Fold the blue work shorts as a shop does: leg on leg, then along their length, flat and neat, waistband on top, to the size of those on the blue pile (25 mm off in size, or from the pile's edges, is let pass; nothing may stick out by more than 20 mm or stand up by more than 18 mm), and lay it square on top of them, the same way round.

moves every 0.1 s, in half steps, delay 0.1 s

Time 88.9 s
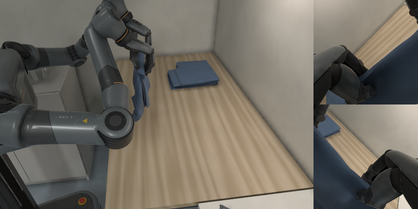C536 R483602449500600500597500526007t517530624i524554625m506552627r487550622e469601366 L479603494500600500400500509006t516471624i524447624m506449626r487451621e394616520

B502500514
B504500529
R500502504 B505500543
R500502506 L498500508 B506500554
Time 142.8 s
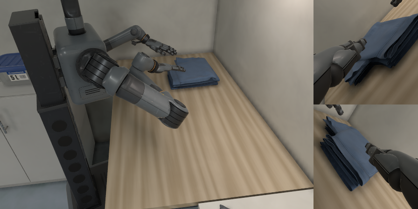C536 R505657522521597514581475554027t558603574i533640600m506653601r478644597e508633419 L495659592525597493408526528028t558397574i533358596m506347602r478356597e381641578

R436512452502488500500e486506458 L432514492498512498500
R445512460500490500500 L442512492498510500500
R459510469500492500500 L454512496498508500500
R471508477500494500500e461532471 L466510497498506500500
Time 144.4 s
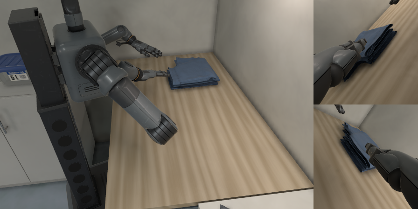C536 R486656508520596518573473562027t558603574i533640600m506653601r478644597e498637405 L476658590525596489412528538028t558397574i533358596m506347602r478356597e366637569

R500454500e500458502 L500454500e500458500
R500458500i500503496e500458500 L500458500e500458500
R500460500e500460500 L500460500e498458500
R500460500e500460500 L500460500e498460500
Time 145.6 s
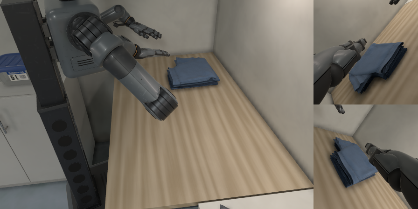C536 R486629508520596518573473563027t558603574i533640601m506653601r478644597e498609405 L476630590525596489412528538028t558397574i533358596m506347602r478356597e366609570

hold
L500498500
hold
hold
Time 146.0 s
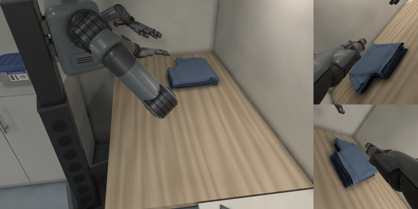C536 R486629508520596518573473563027t558603574i533640600m506653602r478644597e498608405 L475630590525596489412528538028t558397574i533358596m506347602r478356597e365609569

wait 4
Rt512491506i500498502m500497503
Rt522466522i498486512m500487511r501494506
Rt511436539i497477518m500473519r502483514
Rt475416543i497477515m500468515r502477517
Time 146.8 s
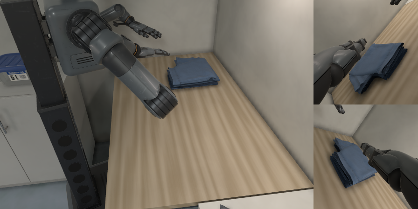C536 R486629508520596518573473562037t576583587i532629611m506644610r479640602e498608405 L475630590525596489412528538028t558397574i533358596m506347602r478356597e365608569

Rt439417526i498482509m500474510r503473515
Rt451448510m500483505r502481509
Rt470474498m500490503r501488505
Rt488490497m500494501
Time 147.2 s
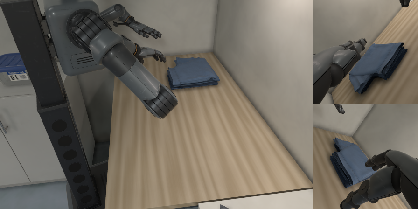C536 R486629508520596518573473562096t528497625i529607623m506613623r482612619e498608405 L475630590525596489412528538028t558397574i533358596m506347602r478356597e365608569

hold
hold
hold
hold
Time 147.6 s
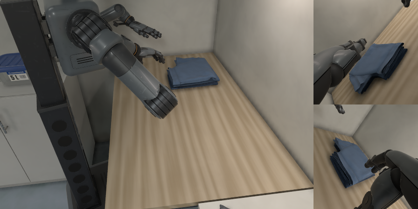C536 R486629508520596518573473562096t517487622i529606623m506607625r482607621e498608405 L475630590525596489412528538028t558397574i533358596m506347602r478356597e365608569

hold
hold
hold
hold
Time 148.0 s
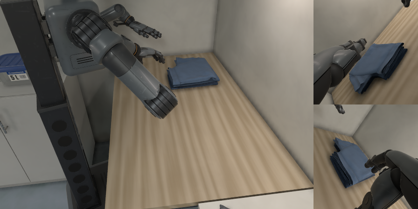C536 R486629508520596518573473562096t517487622i529606623m506607625r482607621e498608405 L475630590525596489412528538028t558397574i533358596m506347602r478356597e365608569

hold
hold
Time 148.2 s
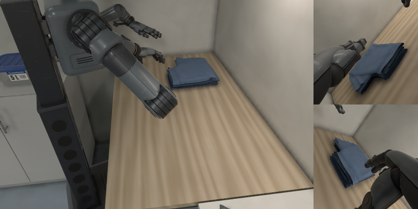C536 R486629508520596518573473562096t517487622i529606623m506607625r482607621e498608405 L475630590525596489412528538028t558397574i533358596m506347602r478356597e365608569

hold
hold
hold
hold
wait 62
done
